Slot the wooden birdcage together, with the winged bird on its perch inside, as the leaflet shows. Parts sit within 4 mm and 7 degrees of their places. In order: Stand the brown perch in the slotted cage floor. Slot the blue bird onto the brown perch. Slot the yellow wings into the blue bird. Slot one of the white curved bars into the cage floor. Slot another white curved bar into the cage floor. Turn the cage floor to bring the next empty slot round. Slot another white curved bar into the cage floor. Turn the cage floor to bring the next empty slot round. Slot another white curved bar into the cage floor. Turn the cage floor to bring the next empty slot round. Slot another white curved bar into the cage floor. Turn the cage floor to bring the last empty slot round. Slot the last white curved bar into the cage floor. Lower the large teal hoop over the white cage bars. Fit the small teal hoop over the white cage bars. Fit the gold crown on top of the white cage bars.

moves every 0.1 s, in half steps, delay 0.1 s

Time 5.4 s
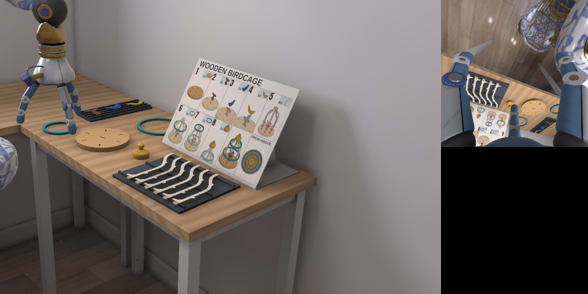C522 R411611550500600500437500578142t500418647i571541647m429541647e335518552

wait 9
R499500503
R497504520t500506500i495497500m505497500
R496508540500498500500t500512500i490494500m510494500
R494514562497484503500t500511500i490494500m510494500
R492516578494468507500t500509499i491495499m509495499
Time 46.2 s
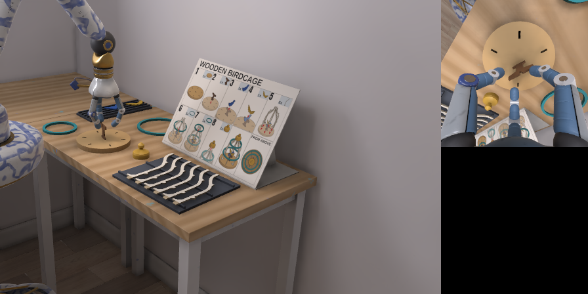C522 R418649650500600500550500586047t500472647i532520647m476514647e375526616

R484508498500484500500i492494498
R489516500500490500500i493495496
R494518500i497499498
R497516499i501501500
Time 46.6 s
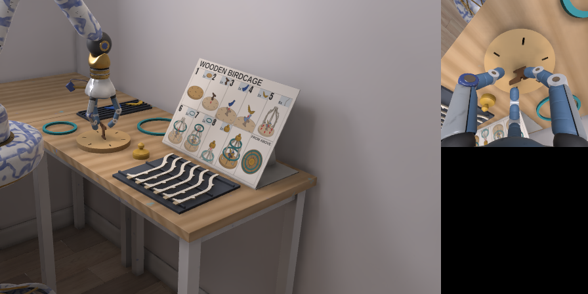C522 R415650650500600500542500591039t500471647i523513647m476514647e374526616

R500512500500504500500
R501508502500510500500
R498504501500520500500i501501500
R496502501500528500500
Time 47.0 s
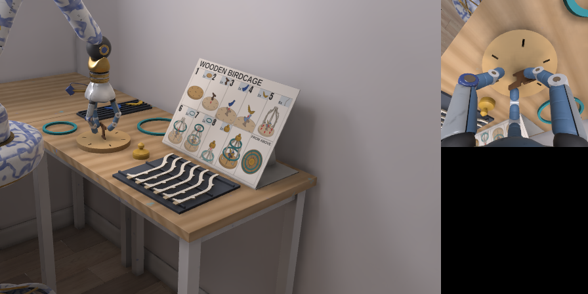C522 R415653650500600500544500590040t500471647i524513647m476514647e376526617

R496500501500532500500
R497500503500536500500
R497500503500536500500
R497500503500536500500
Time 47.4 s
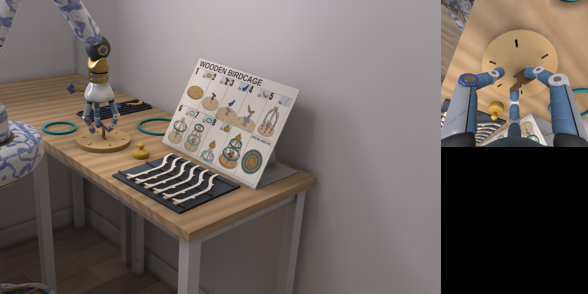C522 R414653650500600500564500577041t500471647i524514646m475514647e375526619

R497500503500538500500i500503501m501498500
R497500503500538500500i499507501m501495500
R499500503500536500500i498511501m502492499
R499500503500532500500i497514501m503487498
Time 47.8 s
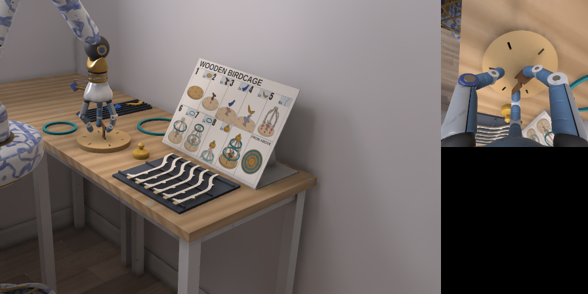C522 R414653651500600500582500558043t500471647i525510646m474519647e373526620

R499500503500524500500i497516500m505484496
R498500501500514500500
R499500498500494500500
R501500497500480500500i503486499m500509501
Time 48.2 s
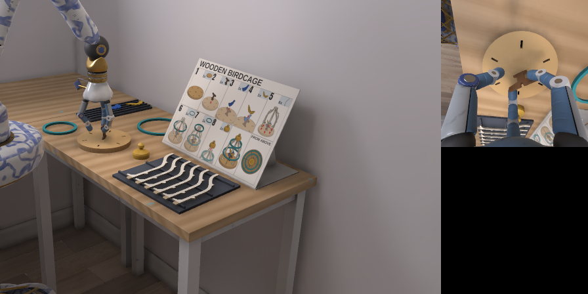C522 R413653651500600500590499543042t500471647i523522647m475508646e372527621

R501500497500482500500i501482498m499518502
Ri502483498m498518502
Ri500498500m498503501
Ri500505501m499494500
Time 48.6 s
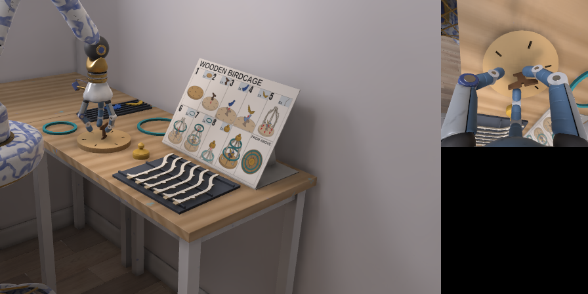C522 R414653651500600500585500552042t500471647i525508646m476522647e373526620

Ri499507501m500492500
Rm501495499
hold
hold
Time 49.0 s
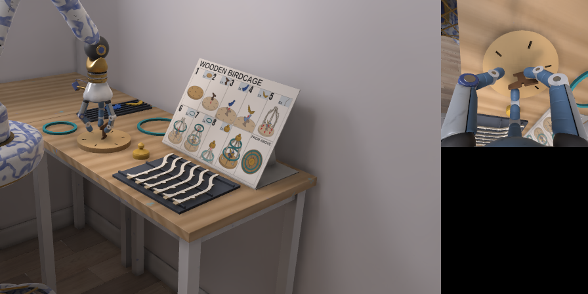C522 R414653651500600500585500552041t500471647i524514646m475515647e373526620

R500492500
R500484500
R504478500500506500500
R509478501500514500500
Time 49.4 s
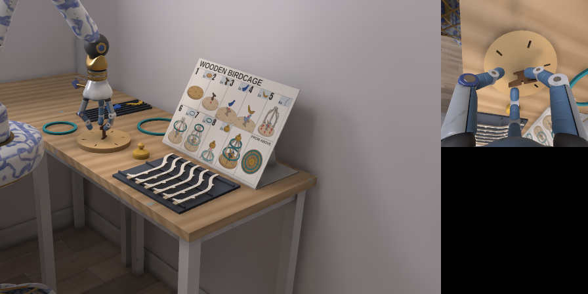C522 R414651651500600500586500552040t500471647i524514646m476514646e372526619

R515484499498524501500
R519492499498534501500
R522498500500536500500
R520500501500534500500
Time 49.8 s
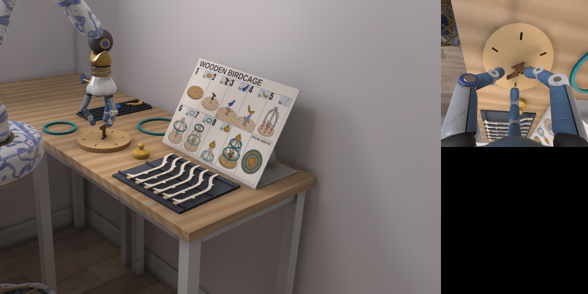C522 R417648651500600500594500534040t500471647i524514646m476514646e371526619

R515506499500524500500
R508512499500514500500
R502516499
R500518500
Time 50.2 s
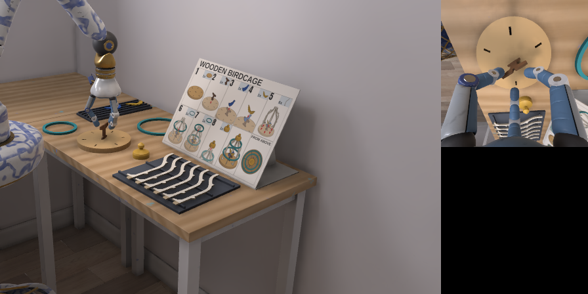C522 R420650651500600500598500519040t500471647i524514646m476514646e373527621

R500516500500494500500
R501510502500486500500
R501504502502480499500
R503502501502476499500
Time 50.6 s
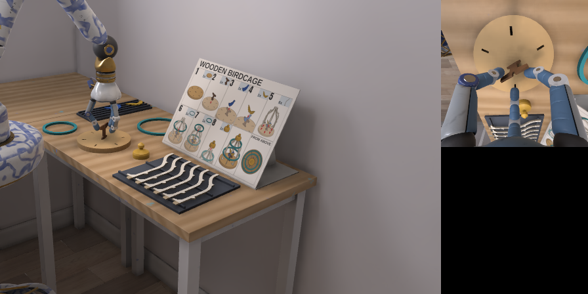C522 R420653651500600500597500525040t500471647i524514646m476514646e375528623

R503500501500476500500
R501500504500478500500
R501500502500480500500
R503498501500480500500
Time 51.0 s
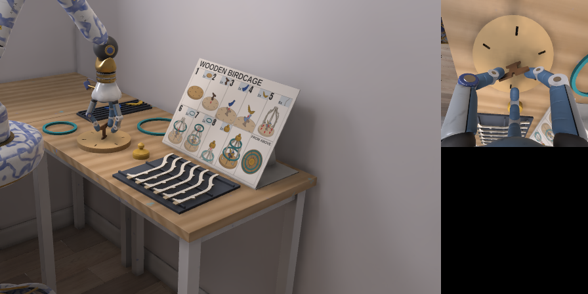C522 R420653651500600500591500541041t500471647i524514646m476514646e376528622

R501498502500482500500t500501499i501500500
R501500502500484500500t500502499i502500500
R501500502500484500500
R501500502500486500500t500504499i504498501
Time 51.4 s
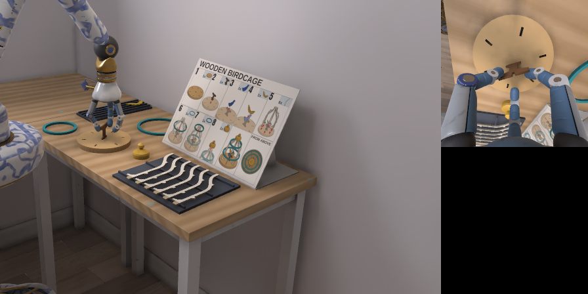C522 R420653652500600500585500552041t500470647i523515646m476514646e376528621

R500500500500492500500t500505498i506496501
R500500500500496500500t500506498i507495501
hold
hold
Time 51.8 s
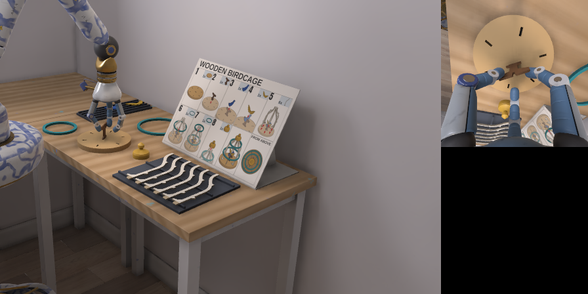C522 R420653652500600500582500557041t500472646i525515647m476514646e377528621

hold
hold
R500498500
hold
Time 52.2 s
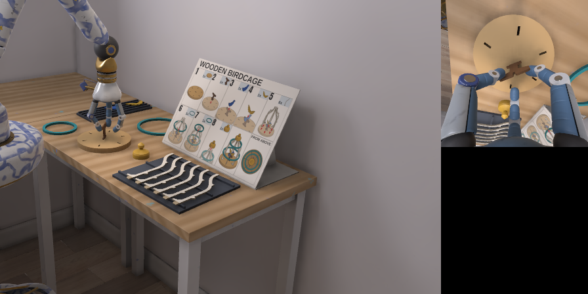C522 R420653652500600500582500557042t500473646i528513647m476514646e377528621

hold
Rt500496501i493502498
Rt500494502i489503497
Rt500492503i487504497
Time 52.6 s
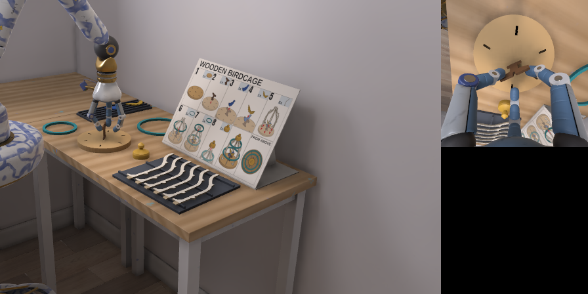C522 R420653652500600500582500557041t500472646i526514646m476514646e377528621

R502500499500498500500t500499501i498500500
R501500497500492500500t500503499i504498501
R499500498500488500500i506498502
R499500498500486500500i504499501
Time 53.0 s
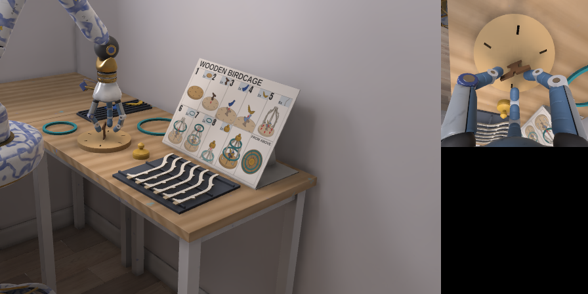C522 R420653652500600500580500560040t500470647i521515646m476514646e377528621

R499500498500488500500
R500498500500490500500i502500500
R500498500500498500500t500501500i503499500
R499500498500512500500t500502500i504498501
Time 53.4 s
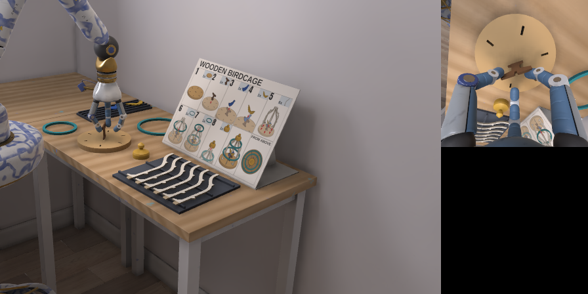C522 R420653652500600500575500566041t500471647i523515646m476514646e377528620

R499498498500516500500t500503499i505497501
R499490498500510500500t500503499
R500482500
R500474500i500499500
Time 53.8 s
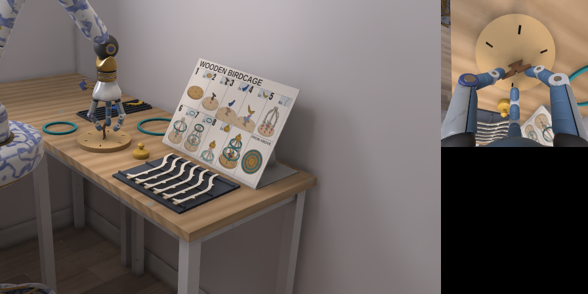C522 R420652651500600500580500560041t500472646i526514647m476514646e377528620

R500470500t500500499i498500499
R500470500t500499500i497502499
R500478500t500498501
R500488500i499501500
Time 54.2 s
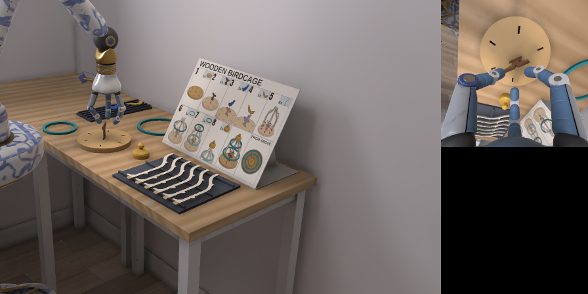C522 R420646651500600500580500560040t500473646i525514646m476514646e374526617

hold
hold
hold
R498498518t500489494i509505494m491505494
R496494540t500493491i504502488m495502488
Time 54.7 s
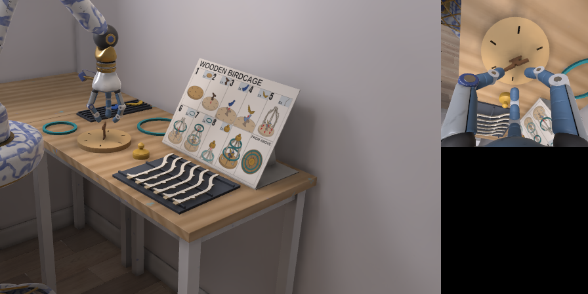C522 R420645651500600500580500560041t500472647i525514646m476514646e373525617

R493498571500494500500t500499487i502501487m498501487
R492504597500488500500t500505494i501501499m499501499
R490508609500478500500t500509497i490494497m510494497
R489510611502468499500t500497502i499500497m501499497
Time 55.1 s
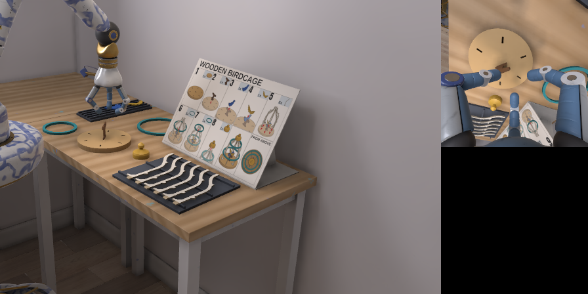C522 R419645665500600500578500563048t500468635i528516635m472516635e374528624

R489510611502462499500t500497498i501500496
R491510611503460501500t500497498
R491510611503460501500m497502500
R490510609502460499500t500501499
